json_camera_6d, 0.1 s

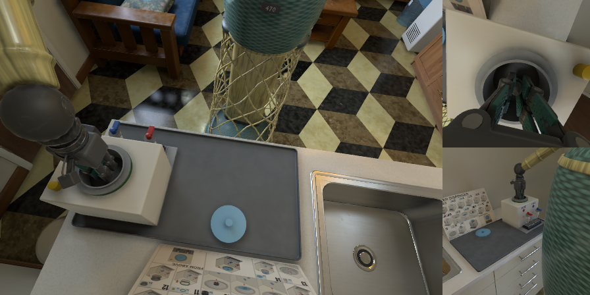R -292 55 526, -6 46 88, -98 -19 3, 13. Base. Camera 708, 6 -46 -88
{"arm": {"position": [-0.292, 0.055, 0.526], "rotation": [-0.182, 0.865, -0.467, -0.981, -0.191, 0.029], "gripper": 0.013}, "base": [0.000, 0.000, 0.000]}

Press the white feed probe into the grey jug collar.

{"arm": {"position": [-0.293, 0.063, 0.541], "rotation": [-0.183, 0.867, -0.464, -0.981, -0.190, 0.032], "gripper": 0.000}, "base": [0.000, 0.000, 0.000]}
